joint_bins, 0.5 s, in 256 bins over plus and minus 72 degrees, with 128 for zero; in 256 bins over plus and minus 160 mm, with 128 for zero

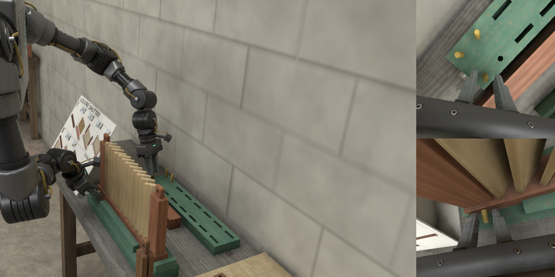R joints 9 6 -84 95 42 -57 -144, 333 83 64, 54 34 -77, 23 -94 -26, 24. L joints 65 27 -104 73 -44 -13 -95, 564 203 72, 18 -18 -97, -72 -69 0, 28. Torso joints 918. Base. Camera 214 -1238 790, 34 87 -35, 94 -33 10

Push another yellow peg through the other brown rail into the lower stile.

128 128 128 128 128 128 128 56 127 128 128 127 129 128 127 1 128 128 128 128
